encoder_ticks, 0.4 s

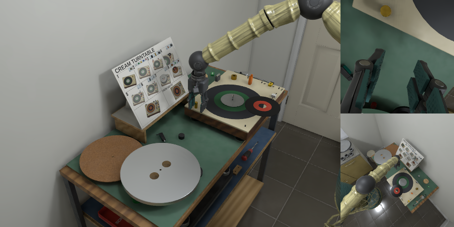R joints 124 -7 29 77 -26 -53 109, 832 96 170, -1 -1 -100, -94 -34 1, 46. Torso joints 718. Base. Camera -3 988 1042, 60 -52 -60, -66 -75 -1
3462,1971,2382,2927,1748,1445,3292,46,718,0,0,2048

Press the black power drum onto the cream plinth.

3406,1896,2392,2822,1769,1420,3294,46,718,0,0,2048
